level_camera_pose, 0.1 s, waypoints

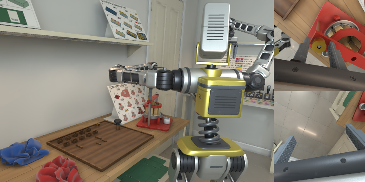R 578 4 1306, 0 100 0, -100 0 -7, 110. L 102 300 1305, 0 100 1, 3 -1 100, 39. Base. Camera 522, 1 20 98, 100 -4 0
R645501576500600500400500493110 L526575576500600501503499600039 B500500500

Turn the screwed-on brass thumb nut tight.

L526575576500600500484499599039
